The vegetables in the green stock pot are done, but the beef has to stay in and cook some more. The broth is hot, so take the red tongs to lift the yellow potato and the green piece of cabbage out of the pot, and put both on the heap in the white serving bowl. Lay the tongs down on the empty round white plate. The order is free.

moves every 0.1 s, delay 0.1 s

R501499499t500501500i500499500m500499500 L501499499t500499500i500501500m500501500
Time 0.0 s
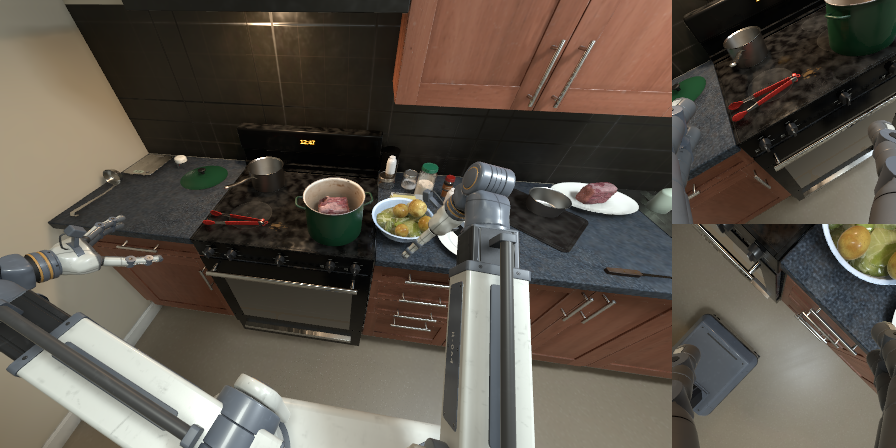C543 R563619366484594530577493563126t500425646i512574647m488574647e568573326 L378612355538543582577533446126t500575645i512426647m488426647e377591296

Rt500509500i500491500m500491500 L502502505499501502500t500491500i500509500m500509500
Rt500512500i500488500m500488500 L503506515498502506500t500488500i500512500m500512500
R500499500t500511499i500489499m500489499 L506511528496503510500t500489500i500511500m500511500
Rt500508499i500490499m500490499 L508516537494504513500t500492500i500511500m500511500
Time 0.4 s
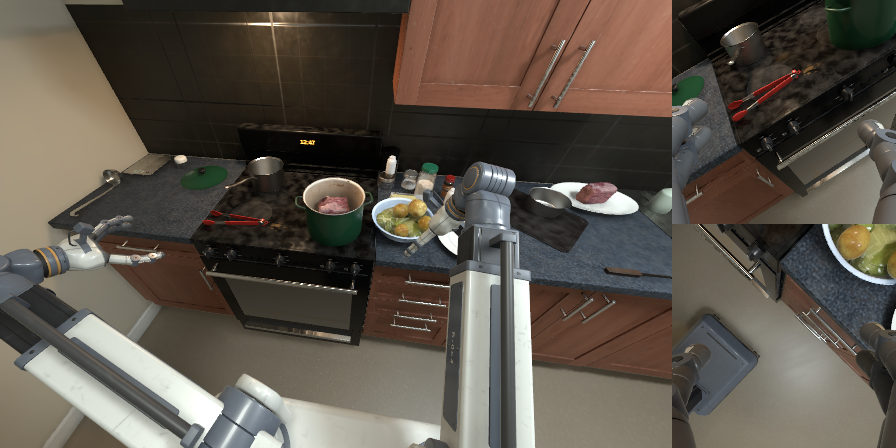C543 R563619366484594529577493563107t500437646i512562647m488562647e568573326 L379615361537548580573537443108t500563646i512438647m488438647e378591302

Rt500506500i500489500m500489500 L510520544494505515500t500494500i500511500m500511500
Rt500506500i500488500m500488500 L511522547493506517500t500494500i500511500m500511500
Rt500506500i500488500m500488500 L511522549493506517500t500494500i500511500m500511500
Rt500507500i500488500m500488500 L511522549493505518500t500493500i500511500m500511500
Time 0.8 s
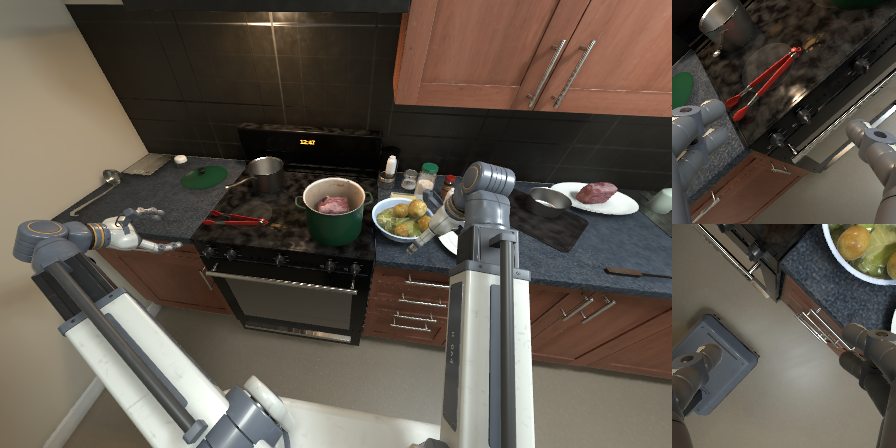C543 R563619366484594529577493563088t500444646i512550647m488550647e568573326 L382623377532561572561545435090t500556646i512449647m488449647e381591316

Rt500508500i500488500m500488500 L511522548493505518500t500492500i500511500m500511500
Rt500509500i500488500m500488500 L512522548493505518500t500492500i500512500m500512500
Rt500509500i500488500m500488500 L511522549493506518500t500491500i500512500m500512500
Rt500509500i500495500m500495500 L512523550493506518500t500491500i500512500m500512500
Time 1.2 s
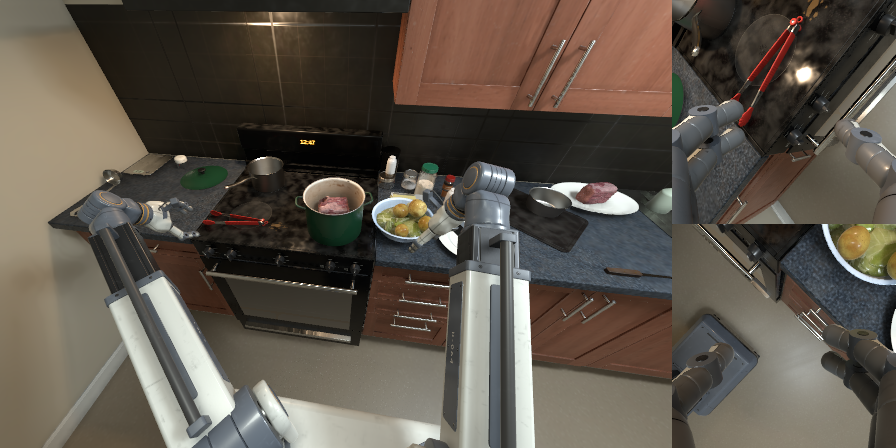C543 R563619366484594529577493563064t500453646i512535647m488535647e568573326 L386633398520575563543551425067t500547646i512463647m488463647e388592338

Rt500509500i500495500m500495500 L512523549493505517500t500491500i500512500m500512500
Rt500512500 L512523548493505517500t500489500i500506500m500506500
Rt500501500i500498500m500498500 L510524546493505517500t500488500i500506500m500506500
Rt500506499i500493499m500493499 L508528543493506518500t500487500
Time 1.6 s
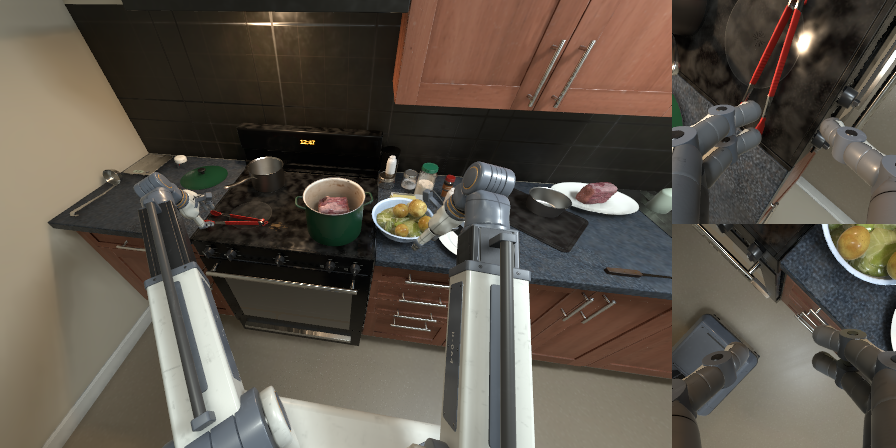C543 R563619366484594529577493563046t500466646i512529647m488529647e568573326 L390645420504586552522550416040t500533646i512475647m488475647e400596368

Rt500505500i500499500m500499500 L505532537493506517500t500497499i500504499m500504499
Rt500507499i500496499m500496499 L503535529494505516500t500491497i500509498m500509498
Rt500513497i500492498m500492498 L500533521495504514500t500496499i500502499m500502499
Rt500501500i500502500m500502500 L499528514496504511500t500491498i500505499m500505499
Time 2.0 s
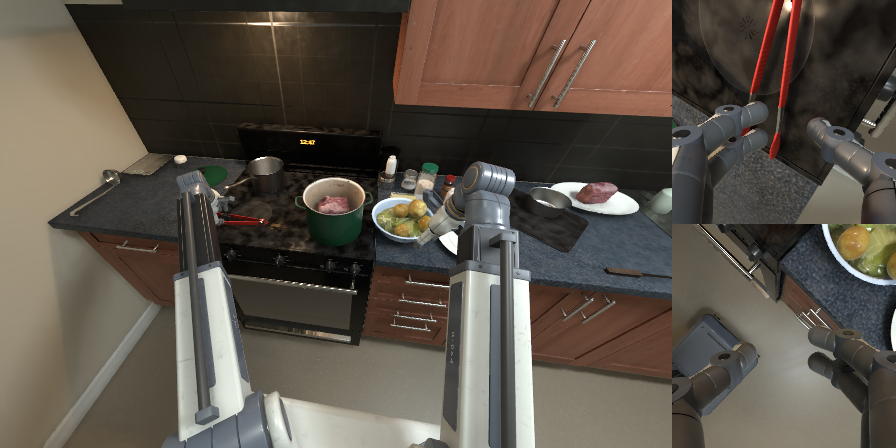C543 R563619366484594529577494563033t500473644i512524646m488524646e568573325 L390659433488589544504544410024t500523644i512482646m488482646e408606384

L499518507498503507500t500500501i500496501m500496501
L499507502499501504500
L500500499
hold
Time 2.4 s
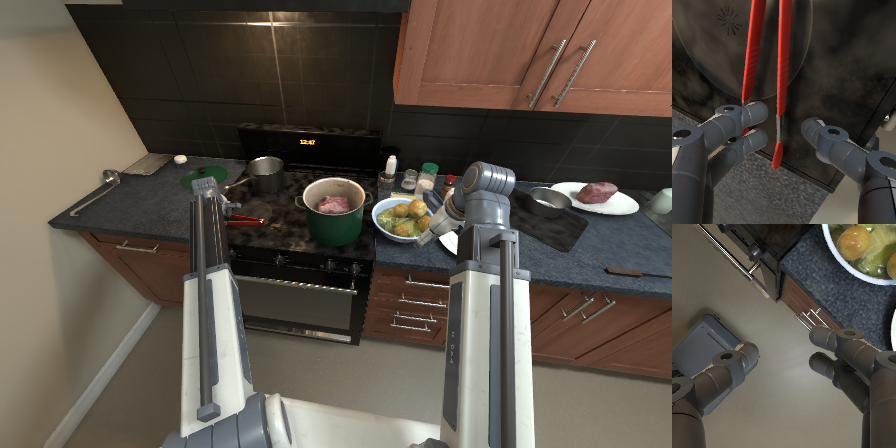C543 R563619366484594529577494563039t500471645i512528646m488528646e568573325 L390664435483589542499542409027t500523645i512479646m488479647e410610387

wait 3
R500498498 L500497498
L500496498
hold
hold
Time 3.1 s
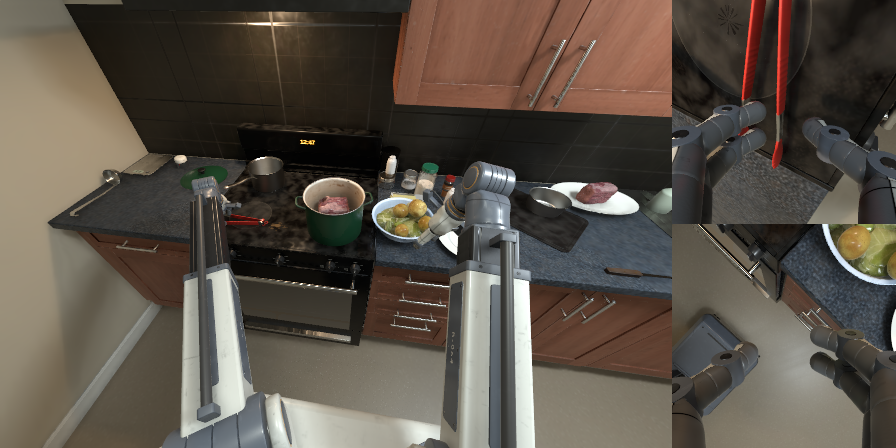C543 R563619366484594529577494563039t500471645i512528646m488528646e568573325 L390664435483589542499542409027t500523645i512478647m488478647e410610387

hold
L501507504t500496500i500505500m500505500
L502514510
R501499499 L501519512t500496500
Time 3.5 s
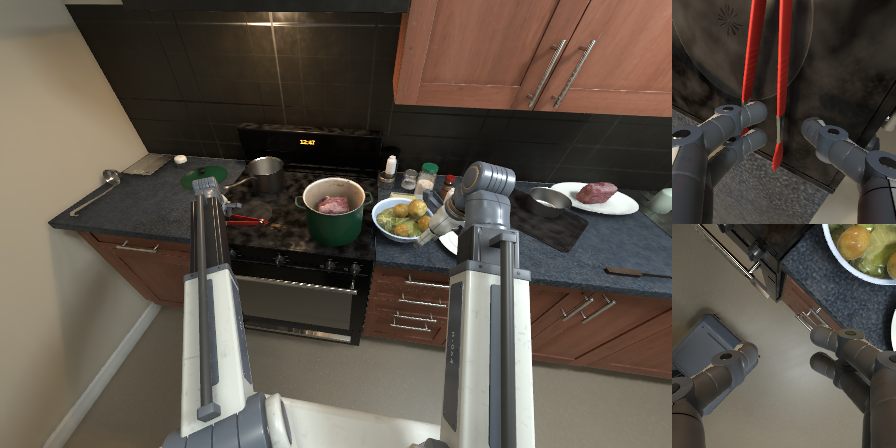C543 R563619366484594529577494563039t500471645i512528646m488528646e568573325 L390666436483589542499542409023t500521645i512481647m488481647e410611387

L499518510t500496499i500504499m500504499
L497518508t500498500i500501500m500501500
L497516507t500496499i500503499m500503499
L498509504t500500501i500499500m500499500
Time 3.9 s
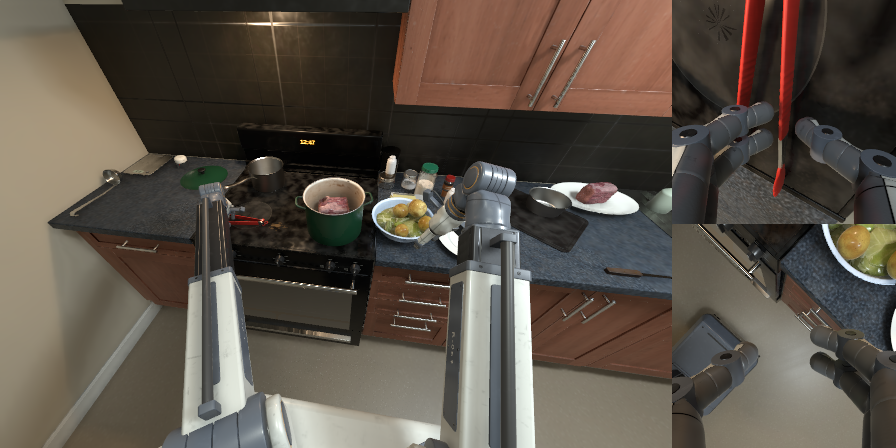C543 R563619366484594529577494563039t500471645i512528646m488528646e568573325 L389675441483589541499542409015t500517645i512484646m488484646e409619393

hold
L500498499
hold
Lt500495500i500503501m500503501
L502499499i500504501m500504501
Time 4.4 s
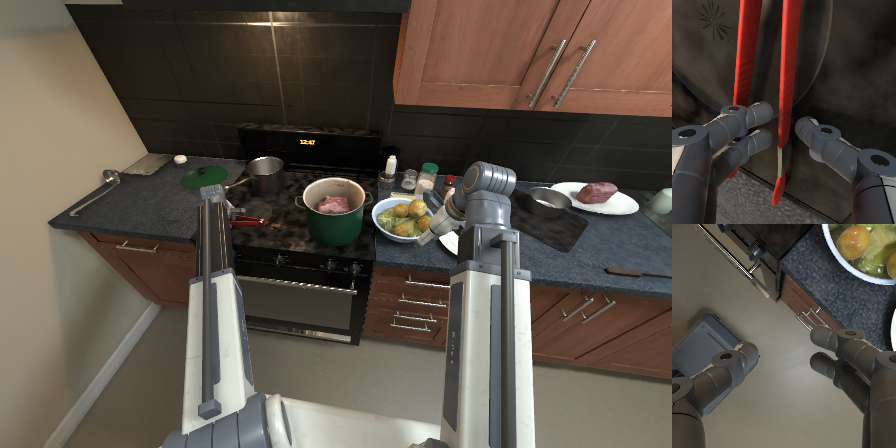C543 R563619366484594529577494563039t500471645i512528646m488528646e568573325 L389676442483589542499542409015t500516646i512484646m488484646e409620393

L503500499t500494500i500505500m500505500
Lt500494500i500506500m500506500
Lt500495500i500506500m500506500
Lt500494500i500506500m500501500
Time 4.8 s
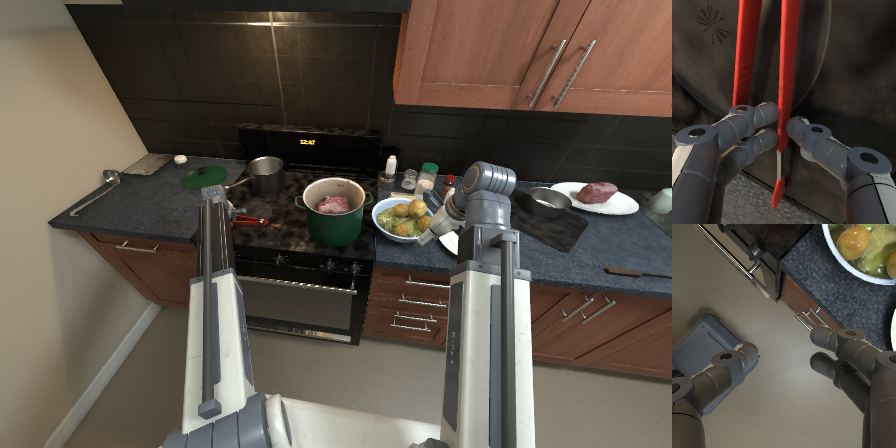C543 R563619366484594529577494563039t500471645i512528646m488528646e568573325 L390676442483589542499542409003t500509646i512489647m488488648e410621393

L500499498t500496498i500504498m500504498
Lt500490494i500508495m500510495
Lt500484491i500514493m500516493
Lt500482490i500515493m500516493
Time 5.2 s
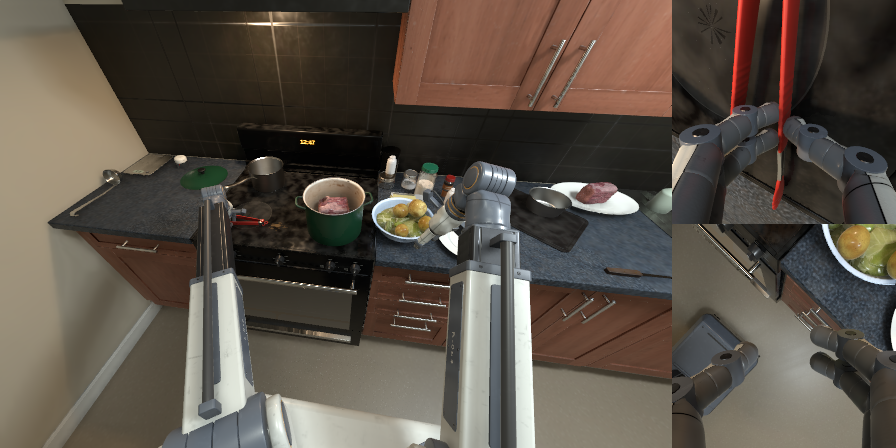C543 R563619366484594529577494563039t500471645i512528646m488528646e568573325 L389676442483589542499542409000t500507645i512491646m488490646e410621393

Li500514494
L501496499
L501487499
L501475499501500499500
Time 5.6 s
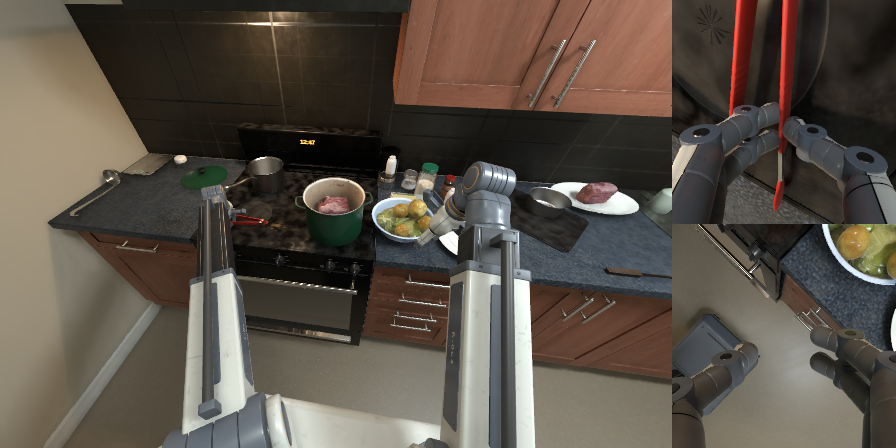C543 R563619366484594529577494563039t500471645i512528646m488528646e568573325 L390676441483589541499542409000t500507645i512492646m488491646e410621393

L504461498502501496500
L508451497503501493500
L512445496504502491500
L514444495504502489500
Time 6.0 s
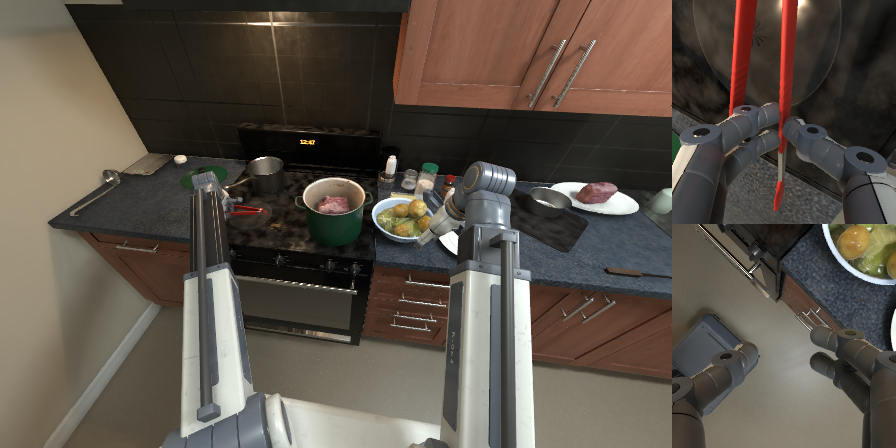C543 R563619366484594529577494563039t500471645i512528646m488528646e568573325 L393657441491589545502545411000t500507645i512492646m488491646e408604391

L515444494505502488500
L516444495505502488500
L518446494504503487500
R499498499 L522447493503503486500
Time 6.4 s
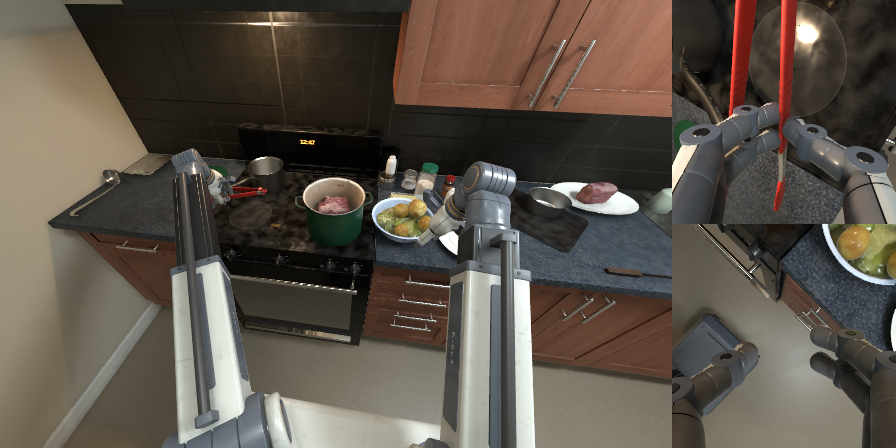C543 R563619366484594529577494563039t500471645i512528646m488528646e568573325 L400635439507586550507550414000t500507645i512492646m488491646e406587386

R495492504502499502500 L528451492501504484500
R490485511504497505500 L534456491499505483500
R485478518505495508500 L539464490497505482500
R481473523507494510500 L542471489495505481500
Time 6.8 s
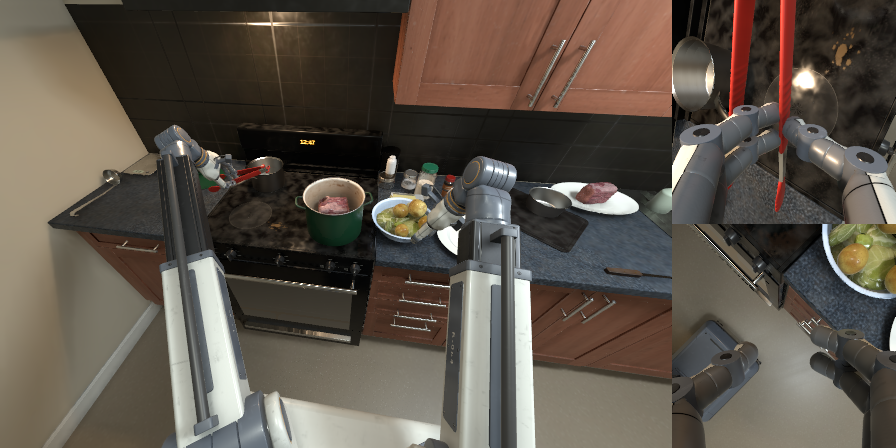C543 R560615369479592532576495565039t500471645i512528646m488528646e568571327 L411619436527583550512548413000t500507645i512492646m488491646e405576385

R478469527508494512500 L545479489493506481500
R476467529509493513500 L546485489492506482500
R475465529509493513500 L547489489492506483500
R475465529509493513500 L546490489491506483500
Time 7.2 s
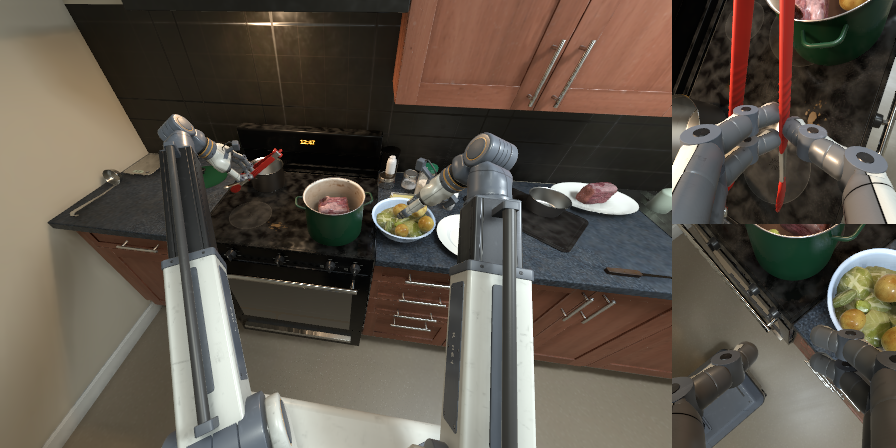C543 R549600382459582539569500573039t500471645i512528646m488528646e569562336 L433610432553576538517534408000t500507645i512491646m488491646e410571387

R475465529509493513500 L546490489491507482500
R475466530509492513500 L546490489491506482500
R474466530509492513500 L546490489491506483500
R474466530509493513500 L547490489491506483500
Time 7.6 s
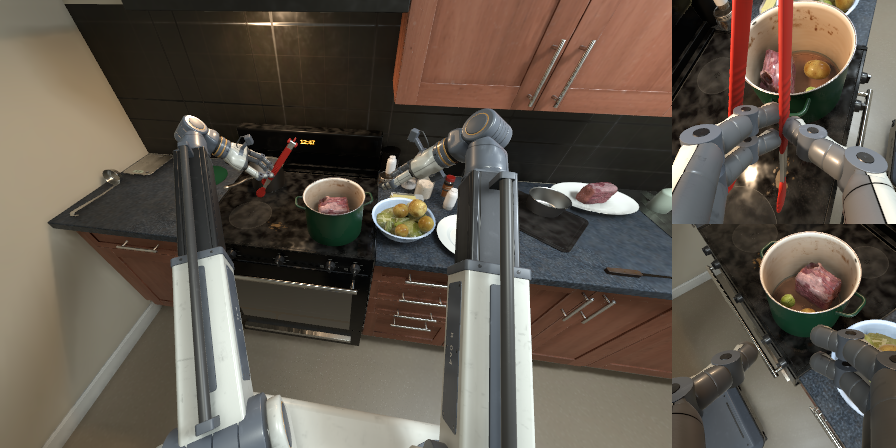C543 R537586395440568542560503580039t500471645i512528646m488528646e570557347 L452606427573564523515518403000t500507645i512491646m488491646e416574391

R474466529509493513500 L547490488492506482500
R474468529509493513500 L547490488492506482500i500514493m500513494
R471473529510493514500 L547490488491507483500
R467479528510492514500 L547490489491507483500
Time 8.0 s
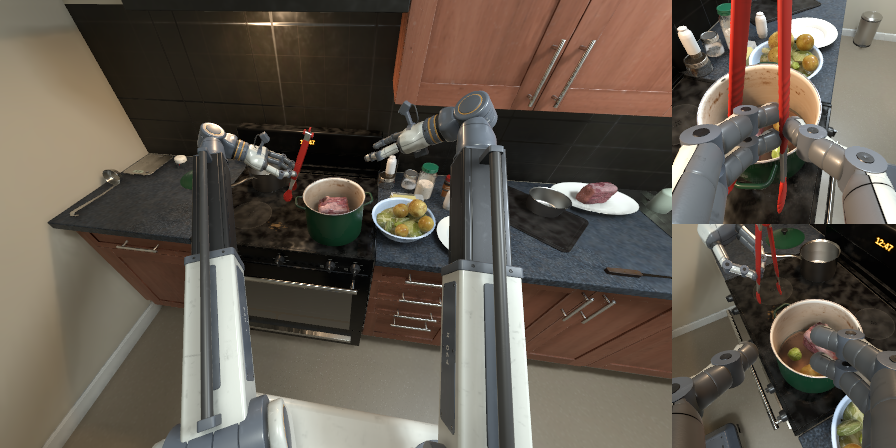C543 R525573407425551542551503586039t500471645i512528646m488528646e568554359 L472603423588546509509503400000t500507645i512491646m488491646e425580394

R465488525510493513500 L544490489492506483500
R465496521509493513500 L541491489493505484500
R470502515507495511500 L534493491494504488500
R478504510505496508500 L525494493495503491500
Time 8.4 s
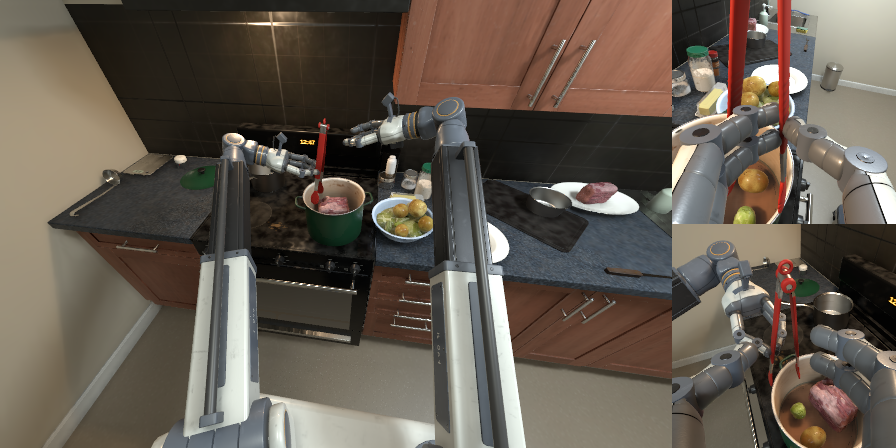C543 R511571417414532539542501591039t500471645i512528646m488528646e562561369 L489599419596527499501492400000t500507645i512491646m488492646e435587396

R488503504503498504500 L513496495497502495500
R496501501
hold
L500498499
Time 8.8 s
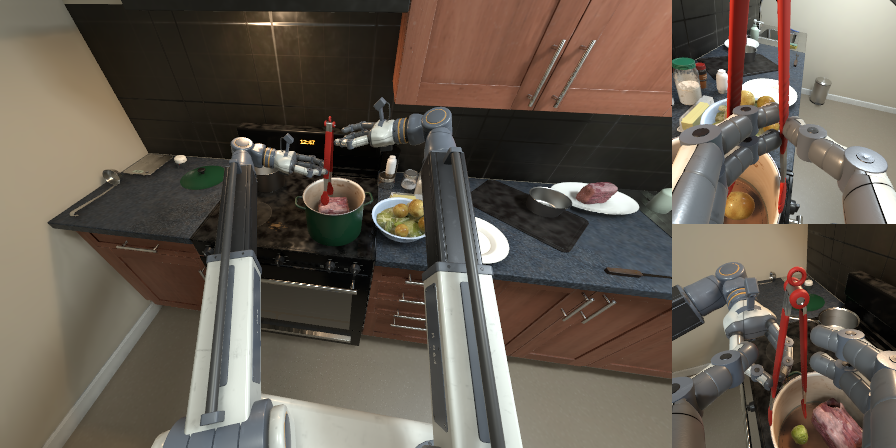C543 R508572418412528538540500592039t500471645i512528646m488528646e560564371 L492598418597523496499489401000t500507645i512491646m488492646e438589396

R500499499t500502500i500498500m500498500
R499500502499496501500t500503500
R498503506498493503500t500501500
R495506511497490504500t500504499i500497500m500497500
R491508512497489505500t500499500i500500501m500500501
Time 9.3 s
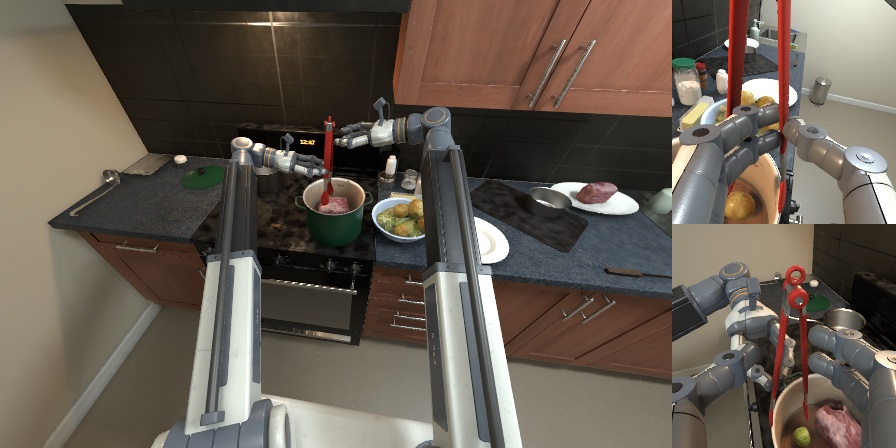C543 R507573420409526532534503594035t500473645i512526646m488526646e561566378 L492598418597523496499489401000t500507645i512491646m488492646e438589397

R484507510498492503500
R480505506t500498501i500501500m500501500 Lm500512495
R484502502
R494500500
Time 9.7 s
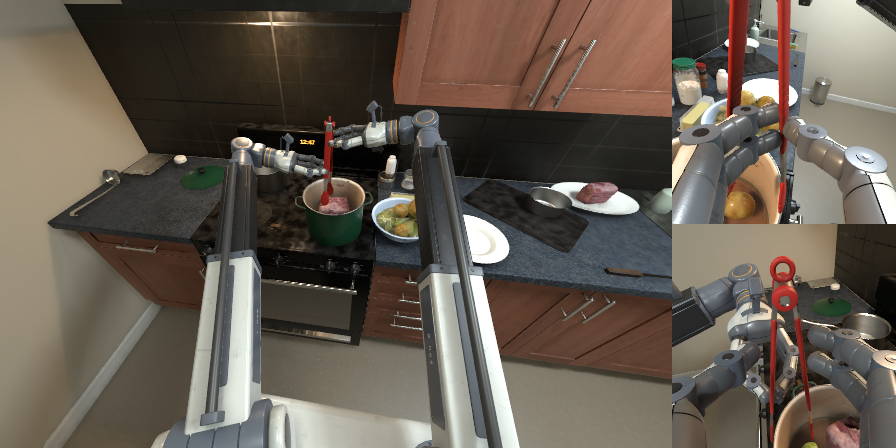C543 R500576424406524523525507597036t500473645i512526647m488526647e556569385 L492598418597523496499489401000t500507645i512491646m488492646e438589396

hold
hold
Rt500505500i500496500m500496500
Ri500495500m500495500
